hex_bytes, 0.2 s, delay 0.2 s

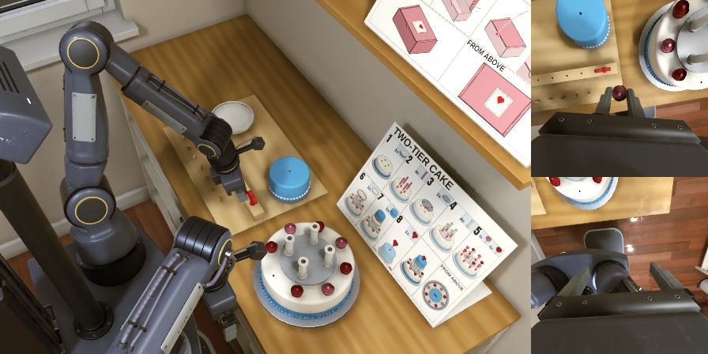R -101 906 415, 0 100 0, 47 0 -88, 110. L -75 1072 802, 22 97 5, 25 0 -97, 26. Base. Camera 1238, -1 78 62, 100 1 0

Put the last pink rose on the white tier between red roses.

800800800800800800000894A547FF79A80E940C5A800800800
